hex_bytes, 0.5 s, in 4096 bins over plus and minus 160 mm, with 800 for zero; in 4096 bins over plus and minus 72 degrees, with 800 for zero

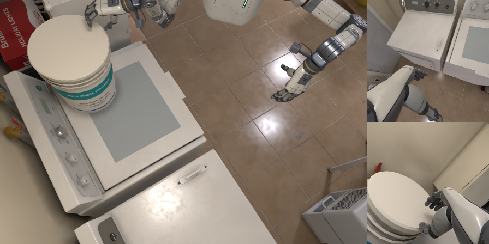R -237 824 690, -47 88 -4, -87 -47 -10, 42, tips 14 18 124, 22 75 126, 4 75 125, -12 75 121, -27 78 109. L 444 830 490, -15 86 48, 18 -46 87, 96, tips 15 12 123, 21 -106 124, 4 -106 125, -13 -107 122, -28 -104 102. Camera 2167, 9 93 35, 99 -10 0

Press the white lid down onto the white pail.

B224807446A97E483E8FD80D809808800800800800800800800800800800800800800800800800800800000800800800800800800800800800800800800800800800
